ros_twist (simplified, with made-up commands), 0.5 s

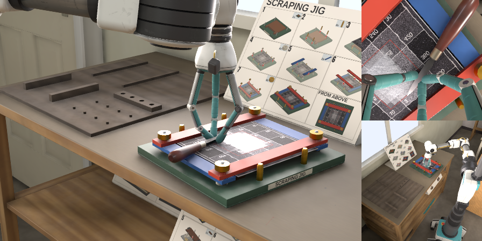R 447 -462 49, -3 -1 -100, 7 100 -1, 5, tips 0 -13 199, 2 5 198, -7 5 199. Base. Camera -528 -984 508, 79 49 -36, 53 -85 0

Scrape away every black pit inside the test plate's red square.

twist: {linear: {x: -0.004, y: -0.006, z: 0.001}, angular: {x: 0.01, y: -0.01, z: -0.03}}
gripper: {position: 0.000}
thumb: {thumb_x: 0.000, thumb_y: 0.000, thumb_z: 0.000}
index: {index_x: 0.000, index_y: 0.000, index_z: 0.000}
middle: {middle_x: 0.000, middle_y: 0.000, middle_z: 0.000}
cmd_vel: {linear: {x: 0.001, y: 0.000}, angular: {z: 0.004}}
